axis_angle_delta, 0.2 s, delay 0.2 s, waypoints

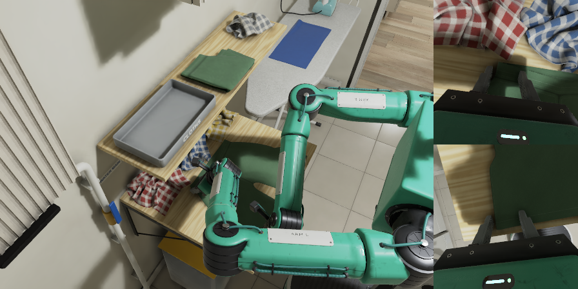R 419 219 17, 34 -1 -94, -2 -100 0, 50. L 706 135 18, 58 -1 -81, -2 -100 0, 50. Base. Camera 285 716 1110, 32 -55 -77, -87 -50 -1

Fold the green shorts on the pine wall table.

right position: 0.1 -0.5 -0.3; rotation: 0.81 -0.59 0.05 0.7; gripper: 3.5
left position: 0.2 -0.4 -0.4; rotation: 0.91 0.39 0.15 0.8; gripper: 3.6
base: 0.0 0.0 0.1
